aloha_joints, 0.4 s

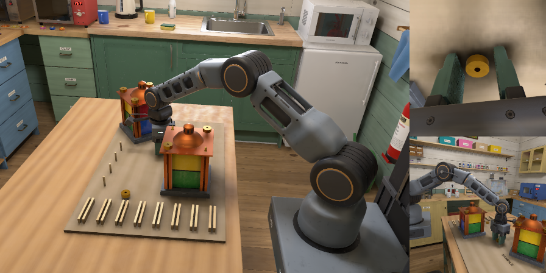R joints 37 54 69 0 57 -47, 517 -348 25, 0 0 -100, 17 -99 -1, 37. Torso joints 512. Base. Camera 363 598 649, 1 -86 -52, -100 -4 5
[0.650, 0.948, 1.210, 0.001, 0.990, -0.822, 0.40, 0.512, 0.000, 0.000, 0.000]

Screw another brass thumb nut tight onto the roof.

[0.650, 0.949, 1.209, 0.001, 0.989, -0.822, 0.00, 0.512, 0.000, 0.000, 0.000]
